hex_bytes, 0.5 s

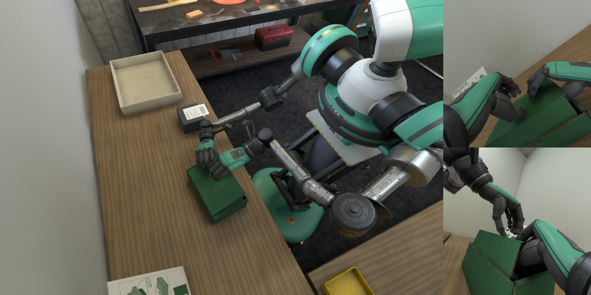R -10 758 413, 25 41 -88, -23 -85 -47, 7, tips 15 36 124, 19 57 126, 5 58 124, -12 57 121, -27 54 109. L 6 724 383, -39 90 -18, 82 43 38, 29, tips 15 -25 124, 21 -70 125, 4 -69 126, -12 -69 121, -27 -72 110. Base. Camera 867, 2 83 56, 100 -3 0

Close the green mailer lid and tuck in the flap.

81D8497C6800800800E2F7C56958917EE94E8958068408137FA82D805800818801800800800800800800AB280280D7FE800800800800800800800800800800800800800800800
